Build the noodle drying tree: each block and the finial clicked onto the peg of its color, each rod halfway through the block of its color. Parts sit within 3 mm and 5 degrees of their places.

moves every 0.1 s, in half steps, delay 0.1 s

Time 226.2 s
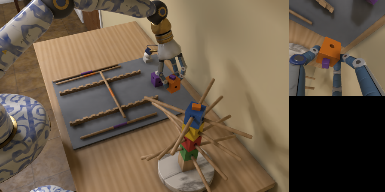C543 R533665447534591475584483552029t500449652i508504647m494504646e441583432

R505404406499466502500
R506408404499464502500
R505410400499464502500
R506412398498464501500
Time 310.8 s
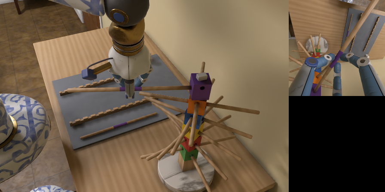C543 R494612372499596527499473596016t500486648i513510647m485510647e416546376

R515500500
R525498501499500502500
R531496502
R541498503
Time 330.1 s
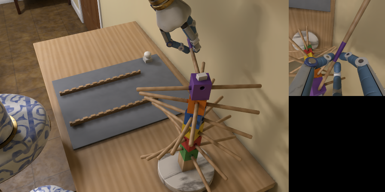C543 R534607410553585503585447494014t500485648i513507648m487509647e421548392

R501498482
R500496477502500501500
R500496471
R501498465502500501500
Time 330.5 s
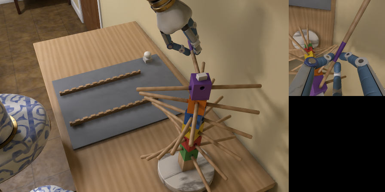C543 R534607406553585504585447494014t500485648i513507648m487509647e421548391

R503500459
R502500455
R501500459
R500500469
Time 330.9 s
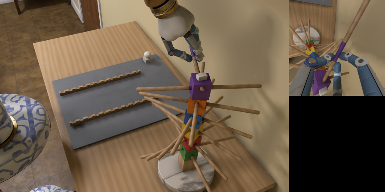C543 R535607398553585505585448493014t500485648i513507648m487509647e421547388

R500500484
hold
hold
hold
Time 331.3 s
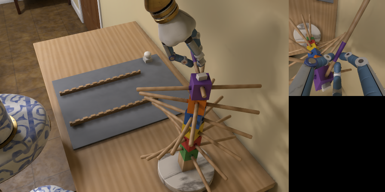C543 R535607394553585504585448493014t500485648i513507648m487509647e421547387

Rt500502499i499498499m500499500
Rt500501500i499500500m501500500
Rt500499500i501501500m499501500
R499500504t500498500i502501500m498501500
R497500518498498499500t500497500i503501500m497501500
R498502539t500497500i503501500m496501500
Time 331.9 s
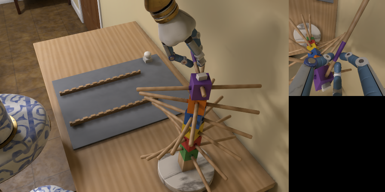C543 R535607394553585504585448493017t500484648i514508648m487510647e421547387

R499502564496496499500t500496499i503502499m496501500
R498504581492494498500t500498499m498500500
R497504584492494500500i501501499m500499500
R497502578494496500500t500501499i500501500
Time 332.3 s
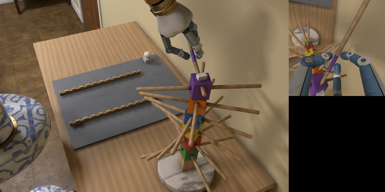C543 R535607403553585504585447497023t500480648i517509647m483511647e421548391

R500502560496496499500
R499502539496496499500i499500500
R499500518
hold
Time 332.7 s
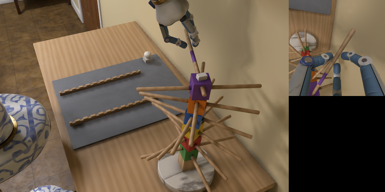C543 R534608419553585501584447502023t500481647i517510647m483510647e422549396

R500500500
hold
Rt500503501i497498500m503498500
hold
Rt500503501
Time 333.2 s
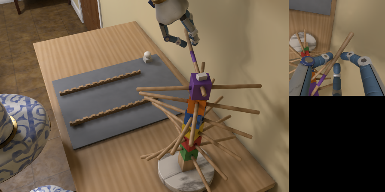C543 R534608419553585501584447503020t500482647i516509647m484509647e423549396

Rt500505500
Rt500506499
Rt500507498
Rt500509496i498499499m502498499
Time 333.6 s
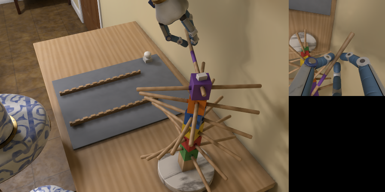C543 R534608419553585501584447503015t500486648i514509647m486509647e423549396

Rt500510495i498497498m502496498
Ri497496498m503495498
Rt500509495i498494498m503493498
Ri497493498m503493498
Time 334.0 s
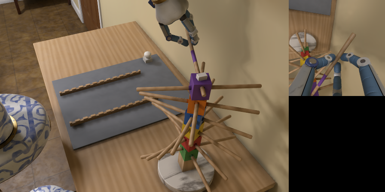C543 R534608419553585501584447503014t500488647i513510647m486510647e423549396

hold
hold
R500494500t500501500i500499500m502496499
R499490498499502502500
R499490489t500501500
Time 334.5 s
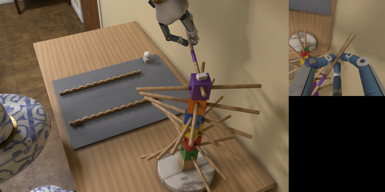C543 R534608419553585501585447503014t500487647i513509647m486509647e423549396

R501496480500500500500m502497499
R502500463t500503499
R502500449m501498499
R502500440
